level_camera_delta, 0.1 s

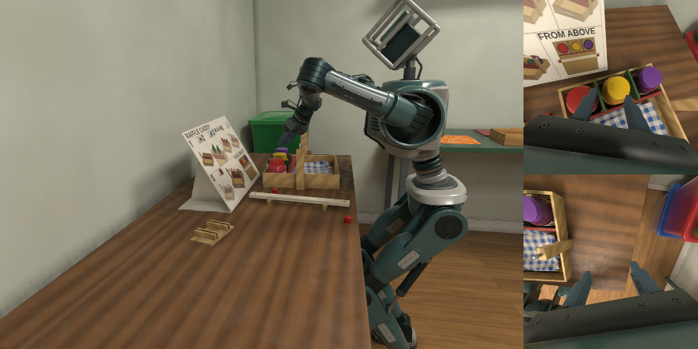R 215 218 1707, -2 100 -1, -12 0 99, 68. L 85 285 1365, -47 79 38, 63 0 78, 48. Base. Camera 1248, -1 30 96, 100 3 0

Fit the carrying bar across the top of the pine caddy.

R500500500 L519483452499499497500 B500500500
